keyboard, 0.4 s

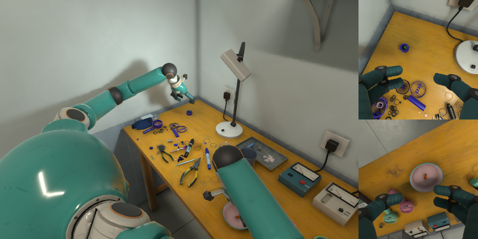R 146 577 396, 22 97 13, -23 -8 97, 50, tips 0 -34 131, 12 33 132, -12 33 132. L 8 534 1019, 30 87 39, 78 1 -63, 50, tips 0 34 131, 12 -33 131, -12 -32 132. Camera 690, -3 54 84, 100 5 0

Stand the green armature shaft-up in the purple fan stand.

esc
